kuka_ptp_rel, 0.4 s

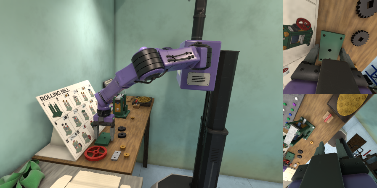R joints 98 68 82 134 58 106 -109, 370 -210 232, 0 0 -100, -63 -78 0, 40. L joints 86 51 60 92 -76 -67 -26, 493 282 18, -1 0 -100, -100 -3 1, 71. Torso joints 823. Base. Camera 214 1000 452, 13 -96 -25, -99 -15 4

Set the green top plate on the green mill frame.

L: PTP_REL {A1 0.05, A2 -0.01, A3 -0.13, A4 0.01, A5 -0.36, A6 0.48, A7 0.05}
L: GRIP(67.8)
